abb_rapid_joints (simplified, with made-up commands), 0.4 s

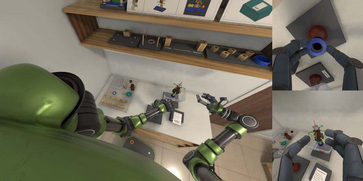R joints 26 13 103 87 -109 42, 602 -223 410, 72 61 -34, 61 -79 -12, 32, tips 0 -25 145, 12 24 147, -12 24 147. L joints -35 11 84 -39 -102 -86, 476 21 132, -3 0 -100, 42 91 -1, 38, tips 0 28 145, 12 -27 147, -12 -27 147. Torso joints 741. Base. Camera 96 32 975, 48 26 -83, 48 -88 0
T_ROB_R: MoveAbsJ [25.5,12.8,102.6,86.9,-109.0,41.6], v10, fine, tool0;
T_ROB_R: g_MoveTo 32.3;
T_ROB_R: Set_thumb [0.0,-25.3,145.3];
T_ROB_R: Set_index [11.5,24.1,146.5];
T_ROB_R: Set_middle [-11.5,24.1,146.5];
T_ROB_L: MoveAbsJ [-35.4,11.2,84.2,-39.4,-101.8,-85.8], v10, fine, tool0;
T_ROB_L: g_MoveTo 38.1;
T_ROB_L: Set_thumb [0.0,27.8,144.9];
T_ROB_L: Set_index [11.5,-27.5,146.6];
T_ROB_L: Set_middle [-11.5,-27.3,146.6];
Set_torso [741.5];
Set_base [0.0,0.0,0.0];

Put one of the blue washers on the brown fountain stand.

T_ROB_R: g_MoveTo 32.7;
T_ROB_R: Set_thumb [0.0,-25.2,145.0];
T_ROB_R: Set_index [11.5,24.4,146.6];
T_ROB_R: Set_middle [-11.5,24.4,146.6];
T_ROB_L: MoveAbsJ [-35.1,11.4,82.6,-39.2,-100.6,-85.1], v20, fine, tool0;
T_ROB_L: g_MoveTo 23.2;
T_ROB_L: Set_thumb [0.0,16.8,142.5];
T_ROB_L: Set_index [11.5,-18.0,144.5];
T_ROB_L: Set_middle [-11.5,-18.2,144.6];
Set_base [0.2,0.1,0.0];
